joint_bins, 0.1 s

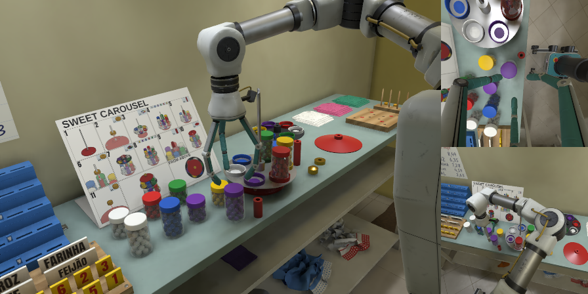R joints 117 28 -109 100 -72 79 95, 483 -22 146, 0 0 -100, -88 47 0, 65, tips 0 -39 199, 34 19 200, -34 19 200. Torso joints 287. Base. Camera -36 434 527, 70 -58 -41, -66 -75 -6

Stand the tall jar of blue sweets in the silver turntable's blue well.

125 117 127 114 130 127 125 96 128 128 128 128 128 128 128 128 128 128 128 128 128
